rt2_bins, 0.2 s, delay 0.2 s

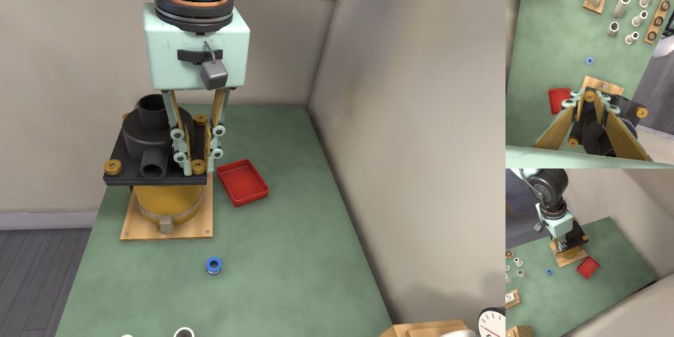R 630 -556 227, 3 3 -100, -19 98 2, 26. Camera 250 -584 581, 70 -13 -70, -10 -99 9

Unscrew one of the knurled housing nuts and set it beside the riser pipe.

0 128 128 128 126 127 190 255
